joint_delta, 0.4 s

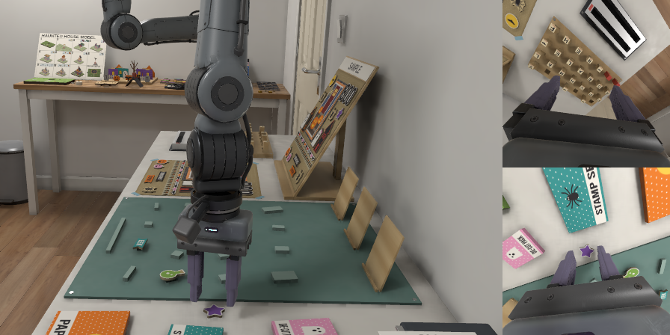R joints -49 72 -46 73 6 5 29, -84 -614 837, 0 0 -100, -75 66 0, 42. L joints 0 0 2 101 0 -101 -2, 430 259 993, 0 0 -100, 0 100 0, 94. Torso joints 739. Base. Camera -387 -1173 1214, 52 81 -29, 85 -53 4

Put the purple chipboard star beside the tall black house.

R543455495445470514470500 B500500500
